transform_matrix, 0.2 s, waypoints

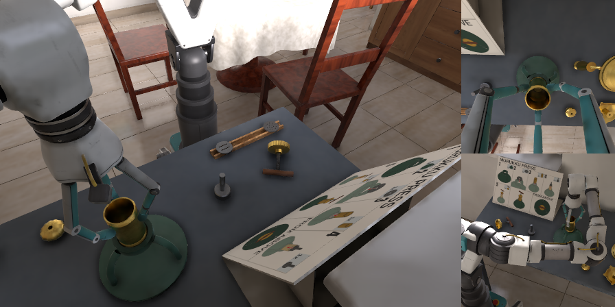R 522 -334 163, 0 0 -100, -41 -91 0, 44, tips 0 -28 199, 24 14 199, -25 14 199. Camera 792 -283 560, -59 32 -74, 47 88 2
matrix: 0.914 -0.406 0.000 0.522 -0.406 -0.914 0.002 -0.334 -0.001 -0.002 -1.000 0.163; gripper: 0.044; thumb: 0.000 -0.028 0.199; index: 0.024 0.014 0.199; middle: -0.025 0.014 0.199

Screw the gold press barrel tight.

matrix: 0.188 -0.982 -0.001 0.523 -0.982 -0.188 0.003 -0.334 -0.003 0.000 -1.000 0.164; gripper: 0.030; thumb: 0.000 -0.010 0.194; index: 0.001 0.000 0.191; middle: -0.003 0.002 0.192
